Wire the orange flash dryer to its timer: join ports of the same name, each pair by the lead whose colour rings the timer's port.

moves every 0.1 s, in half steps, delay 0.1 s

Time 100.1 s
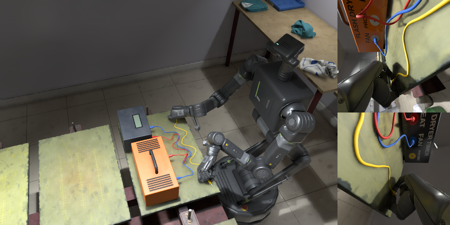C547 R515821544484571568402499478002t518535606i519559608m506545563r490542556l478542551e586816576 L557821430534571438587501548002t517465606i518441608m507456563r490458556l478458551e628822451

R497472497502488499500 L493468503500512500500t502486492i503515490m500499499r500499499
R489458494500480500500t502512494i501487492r500501499 L484458509500522500500t501490495i502511494
R482452490499472498500t502507496i500491495m500500499 L480454514500530500500t501493496i501509495
R479454488499468498500t502506497i499492495 L474456516502536499500t501493497r500499500
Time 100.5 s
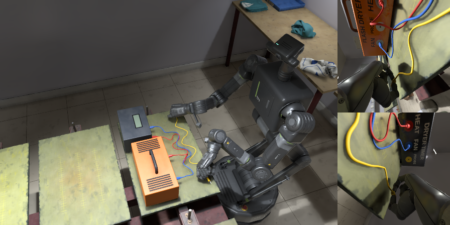C547 R513814543476571566406500466001t517535606i523557608m506545563r490543556l478542551e584815576 L554814431525571434593500536002t518465606i518442608m507455563r490457555l478458551e625821449

R476456487500464500500i497492495 L472458515502540499500
R479464488500464500500 L473464512502540499500
R480474489497464499500 L474472512502540499500
R480480489497464499500t501508496i502493496m500500501 L475482513502540499500
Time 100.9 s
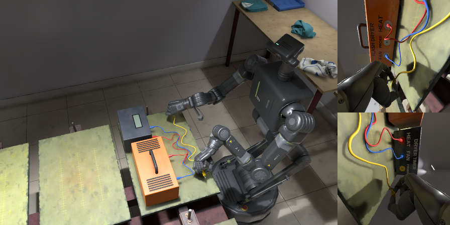C547 R508807540462571559416501446003t519534607i518557608m507545562r490543556l478542551e581813579 L548807434509571431599499512002t518466606i518442608m507455563r490457556l478458551e624819447

R480488489499464498500t501509496i502492496 L477490513502538499500e507494466
R480490489499464498500t500508496i501493496 L477492513503538501500t501491495i502510494e508490459
R480492489499462498500t501509496i501492496 L476492511503540501500t501492496i502509495
R481492491497462499500t501510495i501490495 L476492511503540501500t501490495i502511494
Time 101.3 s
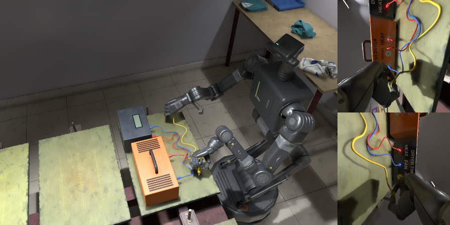C547 R503805537450572548432502426003t519534606i519558608m506545563r490543556l478542551e580811585 L542805436490572431599499485002t518466606i518442608m507455563r490457556l478458551e624818441

R481492491497464499500t501512493i502489493 L476490511502540499500t501488494i502512493
R479492492499464498500t501514492i502487492 L476490511502540499500t501486493i503513492
R478492490499464498500t501513493i502488493 L476492511502538499500t501485491i503515490
R478492490499464498500t501514492i502487492 L475492509503538501500t502483490i504516489
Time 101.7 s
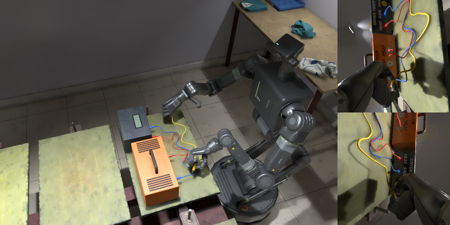C547 R498804535440573533454502411002t519534606i520557608m506545563r490543556l478542551e578808591 L536804439472573437591498458002t518466606i518442608m507455563r490457556l478458551e625816435

R478492490499464498500t502515491i502486491 L475492509502540499500
R479492492497464499500t502517490i503485490 L475492509502540499500
R479492492497462499500i501484489 L475492509502540499500t501485492i503515491
R479492492499464498500i503484489 L475492509502540499500t501484491i503516490
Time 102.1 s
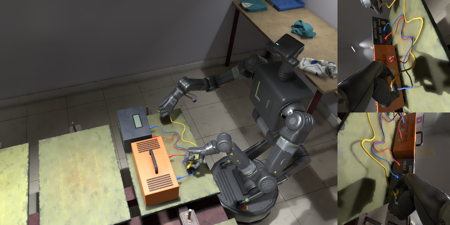C547 R493803532434574516478502403002t518534606i519558608m506545563r490543556l478542551e575803596 L530803441457574448576498435002t518465606i518442608m507455563r490457556l478458551e624813429

R478490490499464498500t502515491i503486491 L475492509503540501500t502483490i504516489
R478490490499464498500i503487492 L475492507503538501500
R478490490497462499500t500512493i502489493 L475492507502540499500
R478492490497464499500t501514492i503488492 L475490509502540499500t501485491i503515490
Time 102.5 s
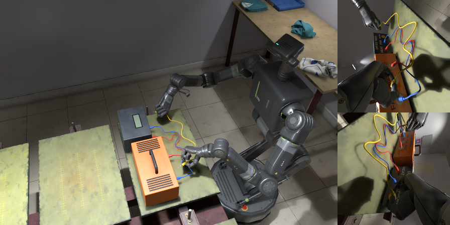C547 R488801529433575497506501400002t519534607i518557608m506545563r490543556l478542551e569796598 L524801444443574465552499414002t518466607i518442608m507455563r490457556l478458551e622807422

R479492492500466500500t500510495i502491495m500500499 L475490509502538499500t501487493i503513492
R483492492500472500500t500508496i502493496 L479492507503530501500t501486492i503514491
R490492493498480501500 L486494504503522501500t501490494i502511493
R497494497497488499500i501493496 L495496502t501493496i502508495
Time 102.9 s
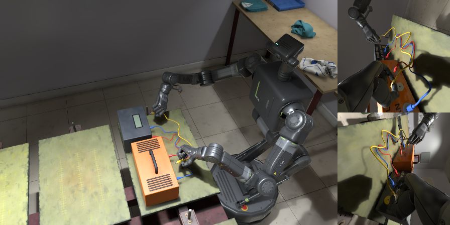C547 R484800527435575484525501403002t519534607i519557608m507545562r490543556l478542551e565793597 L519800446438575478533500406002t518466607i518442608m507455563r490457556l478458551e618803420

R500496500 L501496502500506500500t500493496
R501498502500498500500 L503496501500502500500
hold
hold
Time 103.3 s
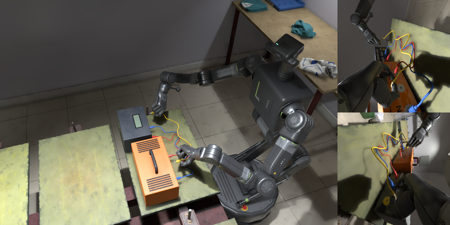C547 R483800527436575481529500404003t519534607i518557608m507545562r490543556l478542551e564792596 L519800446437575481530500404002t518466606i519442608m507455562r490457556l478458551e617802419

hold
R500504500499500507500 L500506500
R499512498497500512500 L498514501
R496524495493498523500 L496526500
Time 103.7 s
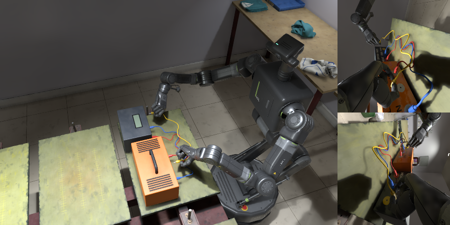C547 R483801527433572480529500404003t519534607i518557608m507545562r490543556l478542551e566793596 L518801446437575480530500404002t518466606i519442608m507455563r490457556l478458551e618803420

R490530493490498531500 L493534499498500501500
R489534494491498533500t500509495i502492495m500500501 L490536498e504514514
R487530495492498530500t500508496i502493496 L489534496
R489520496493498519500 L489520496
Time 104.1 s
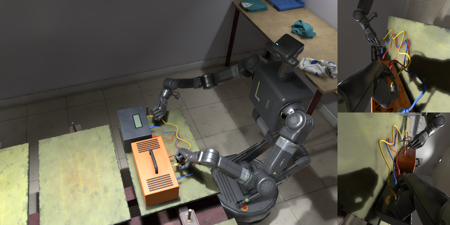C547 R480806526421557476530500405002t518534607i519557608m507545562r490543556l478542551e571799597 L516808446437575480530499404002t518466606i519442608m507455563r490457556l478458551e618804421

R492510497497498508500t500508496i501493496 L492510497
R497502497499500503500
hold
hold
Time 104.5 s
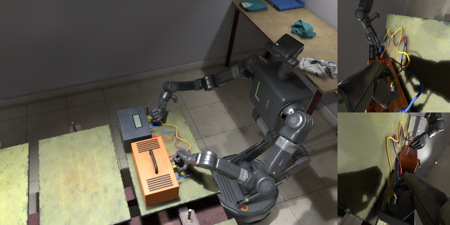C547 R478809525418551474530500405002t518534607i519558608m506545563r490543556l478542551e573802596 L515810445437575480530499404002t518466606i519442608m507455562r490457556l478458551e618805422

hold
hold
R503496501502500495500
R503496501505500487500
R503496501508500479500
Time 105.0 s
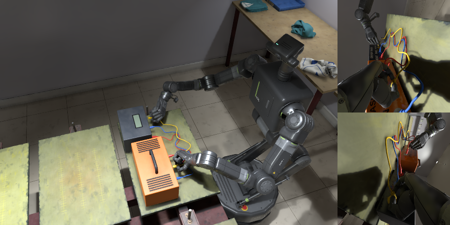C547 R479809525420554475530500405002t518534607i519558608m506545563r490543556l478542551e573801596 L515810445437575480530499404002t518466606i519442608m507455562r490457556l478458551e618805422

R502498499509500472500
R502496499510500469500
R502498499509500472500
R503498501506500480500
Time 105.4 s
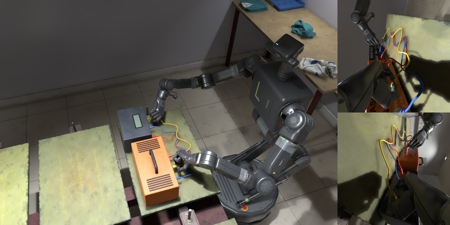C547 R479809525433571479530500405002t518534607i519558608m506545563r490543556l478542551e565794593 L515810445437575480530499404002t518466606i519442608m507455563r490457556l478458551e618805422

R500498500503500488500
L503498501
hold
hold
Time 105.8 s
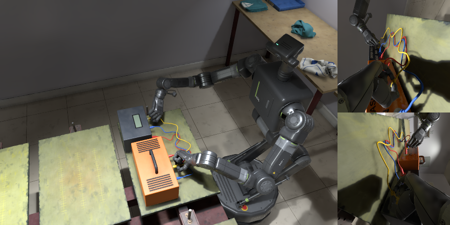C547 R479810525437575480530500405002t518534607i519558608m506545563r490543556l478542551e564793592 L515810445437575480530499404002t518466606i519442608m507455562r490457556l478458551e618805422

R499496498 L497498499501502502500
R495496498499502503500t500509495i501492495 L495498498t501492496i501509494
R492496497 L492496497
R492498497 L492496497
Lt501491496i502509495
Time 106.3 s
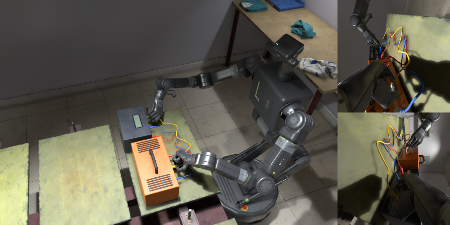C547 R478810525436575480530500404002t518534606i519558608m506545563r490543556l478542551e563793591 L513810445436574481529500404003t518466606i518443608m507455562r490457556l478458551e618805422

Lt501490496i502509495
Rt501511494i502490494 Lt500488494i502511493
Rt501509495i502492495 Lt500486493i502513492
Lt501484491i503514491
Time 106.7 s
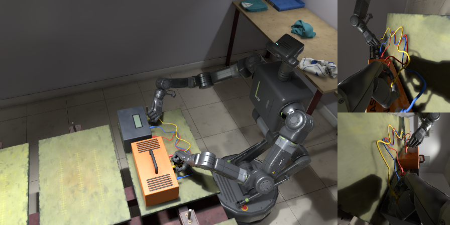C547 R477810525436575480530500404002t518534606i518558608m506545563r490543556l478542551e563792591 L513810445436574481529500404003t519466606i518443608m507455563r490457556l478458551e617804422

R500498500501500502500t500511494i502489494 Lt502478486i505520486
R500498500499500503500t500512494 L499498498t502479487
R497498499498502505500t500513493i502488493 L497498497499498503500t502476485i504522484
R496496500499502507500t501516491i503485490 L495498494t502475483i505522483
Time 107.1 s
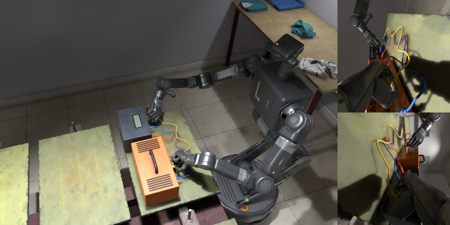C547 R477810525436574480530500404002t518534606i519558608m506545563r490543556l478542551e563792591 L513810445436574481529500404002t519466607i518443608m507455563r490457556l478458551e617804422

R495498498497502508500t501518489i501483488 L492500493499498503500t502475482
R496498495497502508500t502520488i498483488 L491498491500496504500
R492498497499502507500t503523486i503480485 L492498493
R493496499501502506500t503525483i504478483 L495498494499498503500
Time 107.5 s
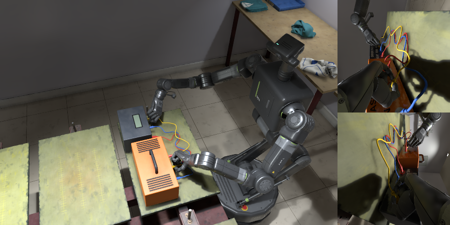C547 R476809525432571480528500404002t518534606i519557608m506545563r490543556l478542551e564794591 L512810445435573480530500405002t520466607i519443607m507455563r490457556l478458551e617805423

hold
Ri505478483
hold
R496500500
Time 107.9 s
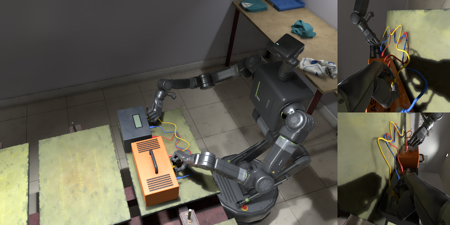C547 R476809524430569481527501404002t518534607i519557608m506545563r490543556l478542551e565794591 L511810445434572479530500405002t520466607i519443607m507455562r490457556l478458551e617805423

R490500498 L492498493
R486498498 L488500492
R486498498
L490500493500498500500
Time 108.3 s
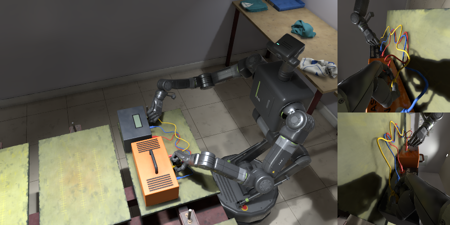C547 R475809524430569480528501404002t519534607i518557608m506545563r490543556l478542551e564794591 L511810444434572479530500405002t521466607i519443607m507455562r490457556l478458551e616805423

hold
hold
hold
L488502492
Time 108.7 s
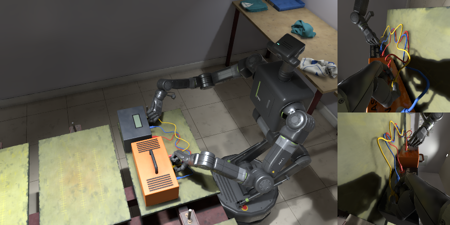C547 R475809524430569480528501404002t519534607i518557608m506545563r490543556l478542551e564794591 L511810444434572479531500405002t522465607i519443607m507455562r490457556l478458551e616804423

L483502492t498475482
hold
hold
hold
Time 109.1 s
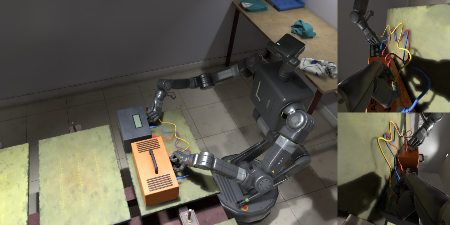C547 R475809524430569480528501404002t519534607i518557608m506545563r490543556l478542551e564794591 L510810444434572479531500405002t521465607i519443607m507455562r490457556l478458551e615804423

hold
L489500494
L486500493
L484500494
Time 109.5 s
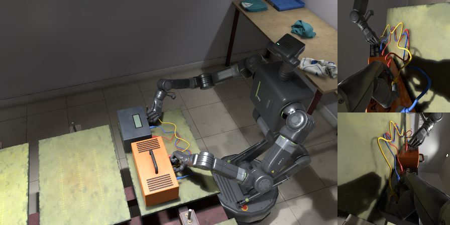C547 R475809524430569480528501404002t519534607i518557608m506545563r490543556l478542551e564794591 L510810444434572479531500405002t520465607i519443607m507455562r490457556l478458551e615804423

hold
hold
hold
R491502500t501520487i504483488 L491500495t499480487i503518489
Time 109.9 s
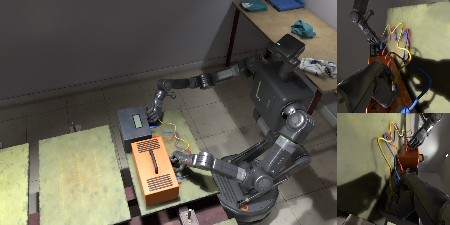C547 R475809524430569480528501404002t519534607i518557608m506545563r490543556l478542551e564794591 L509810444434572479531500405002t520466607i519443607m507455563r490457556l478458551e615804424

R496502500t500507496i501493497 L497500497t499493496i501507497
Rt500499500i500501500 Lt500501500i500499500
R496500502t500498500 L497500497t500502500
R502492504500500496500t500497500i500502500 L501492497501498497500t500502500i499498500
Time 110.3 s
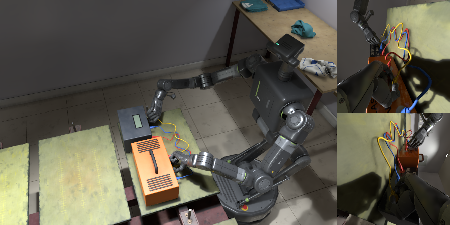C547 R475809524430569480527501404003t519534606i518558608m506545563r490543556l478542551e564794591 L509810444434572479531500405003t520466607i519443607m507455562r490457556l478458551e615804423

R511482504501500493500t500497500i500503500 L509484500501498493500t500503500i499497500
R526468508503500488500t500495500i499507500m500499502r500499501l500499501 L525466506503500488500t500505500i499494500m500501502r500501501l500501501
R546456514504500485500t499491501i499511500m500499505r500499502 L543454513506500484500t498509500i499489500m500501505r500501502l500501502
R569452521504500485500t497487500i498514500m500498507r500499505l500499504 L565448521506500484500t497511499i498486500m500501506r500502506l500501504
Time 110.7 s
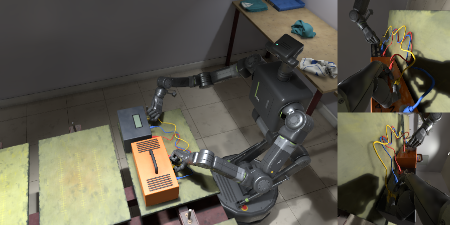C547 R478805525434573481527500404010t519529607i518563608m506544564r490542556l478541551e564793592 L512806444438576479531500405010t520471607i518438607m507455563r490457556l478459551e614803422

R585458527505498487500t498491500m500499507r500499504l501497505 L582452526505502487500t497510500m500500506r500501504l500501503
R595468531503498488500m500500506r500499507l501498506 L592458529503502488500t498505500i499494500m500500506r500503504l501501505e525506487
R601472533504498489500 L595462530504502489500t499502500m500501505r500501505l501501504
R603472534504498489500m500500503r500499505l500501503 L592464529504500489500l501501504
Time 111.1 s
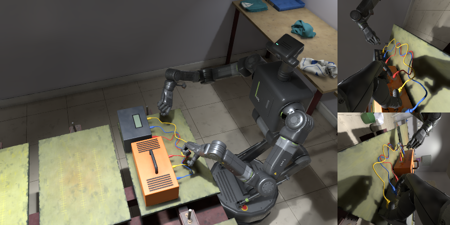C547 R495798531441579483528500404026t517519607i516575608m506543572r490541563l479539557e567792602 L529797450445581482530500405026t517481607i516425608m507456571r490460562l478460556e618802419

R603472533502498490500t499500500r500500502l500500502 L587468527503500492500m500500502l500500502
R597474531502498490500m500500501 L565476521502502495500r500500502l500500502
R589476528502498490500e530500541 L543484513502502495500r500500501l500500501
R569482521503498492500 L520492506
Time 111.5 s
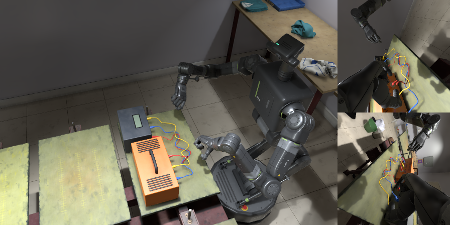C547 R516793537446583484529501404026t516519607i516575608m506543574r490540566l479539559e574792613 L544792455448584484530500405026t516481606i516425608m507456574r490460566l479461559e622803416

R543488513
R520494506
R507498501499500498500
hold
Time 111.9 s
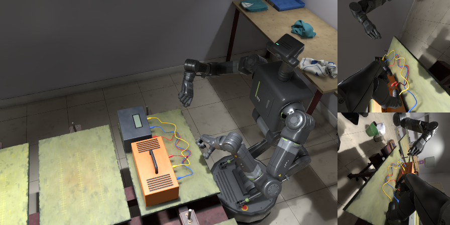C547 R524791540448584485530501405026t516519607i516575608m506543574r490540566l479539559e578792618 L545791455449585484530500404026t516481606i516425608m507456574r490460566l479461560e623803415

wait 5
Lt500500501i500499502
Lt501505508i499493510
Lt503515516i498481516
Lt499525516i499476514
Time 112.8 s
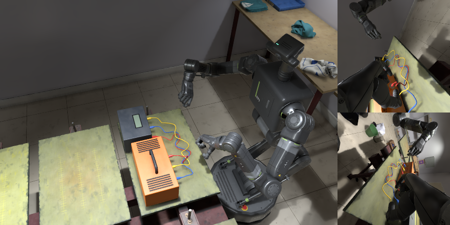C547 R524791540449584484530500405026t516519607i516575608m506543574r490540566l479539559e578792618 L545791455449585484530500404031t517484611i515420614m507456574r490460566l479461560e623803416

Lt499525509i500481507
Lt498517501i501490500
Lt499507499i501495499
hold
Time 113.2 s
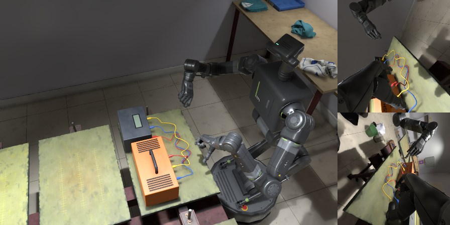C547 R524791540449584484530500405026t516519607i516575608m506543574r490540566l479539559e578792618 L545791455449585484530500404068t517510624i515398625m507456574r490460566l479461560e623803416

Lt499501500
Rt501499501i500501502
Rt502495508i499507510
Rt501486515i498518516
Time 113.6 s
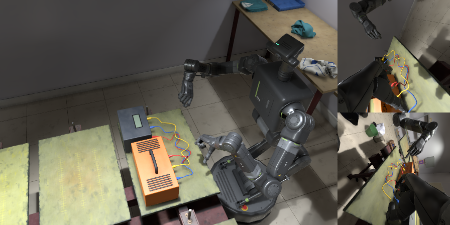C547 R524791540449584484530500405026t516518607i516576608m506543574r490540566l479539559e578792618 L545791455450585484530500404072t516512623i515396624m507456574r490460566l479461560e623803416

Rt500476515i499524513
Rt500475508i500519506
hold
Rt498492500i501505500
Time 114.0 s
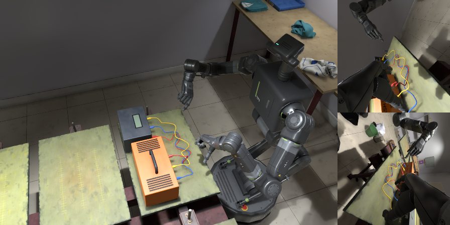C547 R524791540449584484530500405061t517496624i515601624m506543574r490540566l479539559e578792618 L545791455450585484530500404072t516512623i515396624m507456574r490460566l479461560e623803416

hold
Rt498499500
Rt500511501i500490501 L505498502t500493501i500505501
Rt500516501i500488501 L512498503t500488501i500511501
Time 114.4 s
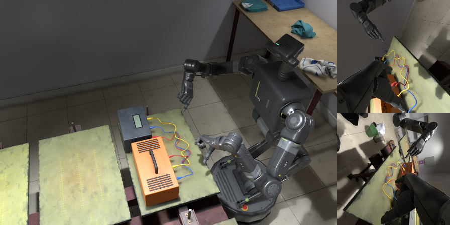C547 R524791540449584484530500405071t515488623i516604624m506543574r490540566l479539559e578792618 L545791455449585484530500404072t516512623i515396624m507456574r490460566l479461560e623803416

Rt500515501i500488501 L520498504t500485501i500512501
Rt500512500i500489500 L522498505i500508500
Rt500513500i500488500 L520498504i500509499
Rt500514500i500489500 Lt499497498i499510499
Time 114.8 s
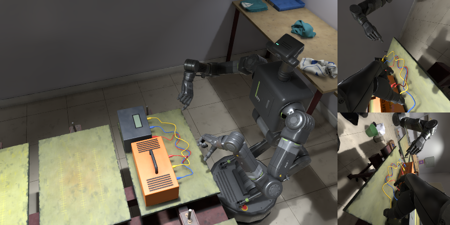C547 R524791540449584484530500405045t515506624i515588626m506543574r490540566l479539559e578792618 L549791456449585484530500404049t516496625i516409626m507456574r490460566l479461560e625803415

Rt500512500i500489500 L504500500t499492500i499510500
Rt500510500i500488500 Lt500488500i500511500
Rt500501500i500496500 Lt500488500i500512500
Rt500507499i500491498m500500499r500500499l500501499 Lt500490500i500511500
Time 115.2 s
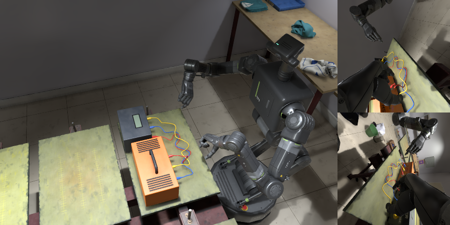C547 R524791540449584484530500405025t515519624i515575626m506543574r490540566l479539559e578792618 L550791456449585484530500404036t515490625i515420626m507456574r490460566l479461560e625803415

Rt499500500i500496500m499500500r500500501l501500500 Lt500491500i500505500 B507502500
Rt500503500 Lt500500499i500503500 B520505500
R496500495t500504499i500496499r500500501 Lt501489498i502514497m500500498r500499498l500500498 B534509500
R488504492501500497500t502519496i502482495m500500498r500500497l500501498 Lt500498500i500501500m499500500r500499500l501500500 B544512500
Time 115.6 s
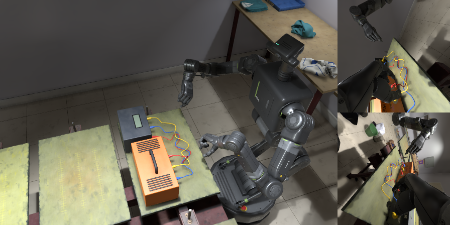C547 R520790538448584484530500405019t515523624i516569626m506543574r490540566l479539559e571792614 L546790454449584484530500404021t515480624i515430625m507456574r490460566l479461560e618803411

Rt500499500i499499500m501500500r499500500l500501500 Lt500497500 B549513500
Rt500506499i500494499m501500499r500500499l500500499 Lm500500501r500500501l500500501 B545512500
Rt499491502i498511502m500500501r500500501l500500501 L505496502 B534509500
Ri499507501 B519505500
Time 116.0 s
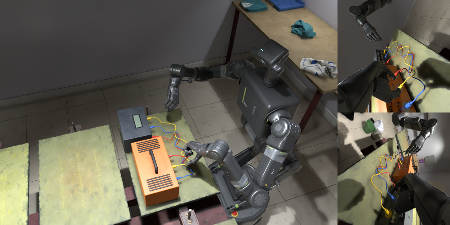C547 R501791527449585484530500405009t515529623i516562624m507543573r490540565l479539559e557792606 L527792444450585485530500404017t515476624i515432625m506456574r490459566l479461560e604803403

R514492507r500500501l500500501
hold
hold
hold
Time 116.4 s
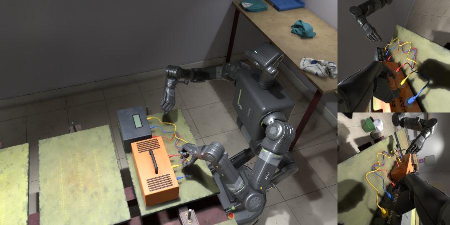C547 R499791525449584484530500405016t515525624i515568625m506543574r490540566l479539559e553792604 L525791442449585484529500404017t515476624i515431625m506456574r490459566l478461560e600804400

hold
hold
hold
hold
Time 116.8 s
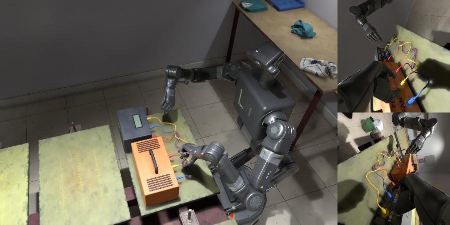C547 R498791525449585484530500405017t515524624i515569625m506543574r490540566l479539559e553792603 L524791442450585484530500404017t515476624i515431625m506456574r490459566l478461560e600803401

hold
R506492489500498500500 L498502510t500496501i500504500
R507484473500494500500 L488510523499500503500
R513470446500490500500 L476520544498500505500
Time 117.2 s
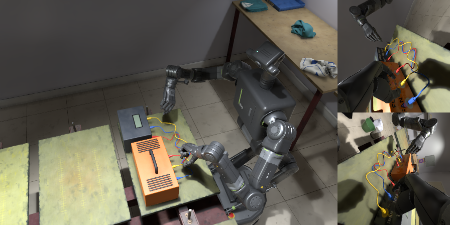C547 R499791525449585484530500405017t515524624i515569625m506543574r490540566l479539559e552792603 L524791443449585484530500404017t515475624i515432625m506456574r490459566l478461560e599804401

R519458426500486500500 L467530563497500508500t500493498i501508498l500500499
R523448410500484500500 L465534573498500510500t500499500i500501500l501500500
R523446406500482500500 L467532572498500510500
R524444403500482500500 L475524555499500507500e487520543
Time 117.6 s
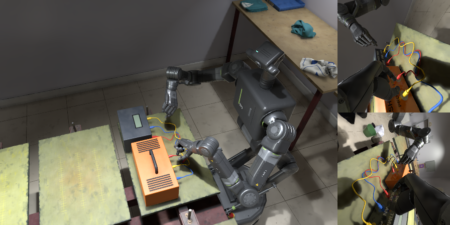C547 R502782508451585479540500408017t515524624i515569625m506543574r490540566l479539559e539788588 L517798456445582483530500404008t515470624i516438625m506456574r490459566l479461559e595808410

R524446403500482500500 L483514536498500505500
R522448402500482500500 L494506516
R514452404500484500500 L500500504501500502500
R491464407498488501500
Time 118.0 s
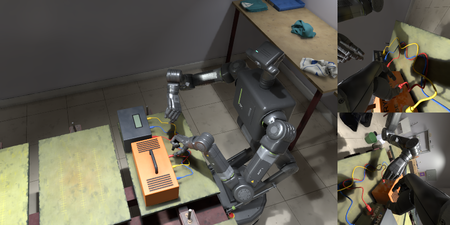C547 R506772488454585473551501414017t515524624i515569625m506543574r490540566l479539559e530781570 L514801462443580482530499405010t515471625i515436625m506456574r490459566l479461560e594810414

R466478410498492501500
R446490415
R433496416e487460431
R427500417e487450438
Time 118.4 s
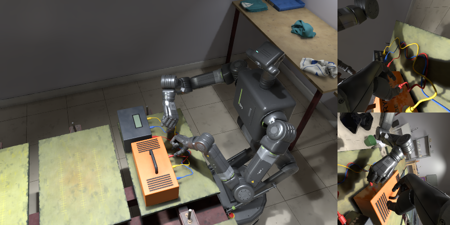C547 R500768472456585471555500417017t515524624i515569625m506543574r490540566l479539559e526775558 L514801462443580482530500405010t515471625i515436625m506456574r490459566l479461560e594810414

R425500417e491446432
R429500420
R437500428
R452500447
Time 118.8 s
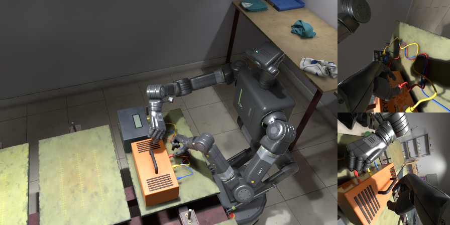C547 R485768455456585471555500417017t515524624i515569625m506543574r490540566l479539559e525765543 L514801462443580482530500405010t515471625i515436625m506456574r490459566l479461560e594810414

R467498467
R484498485
hold
R500498504
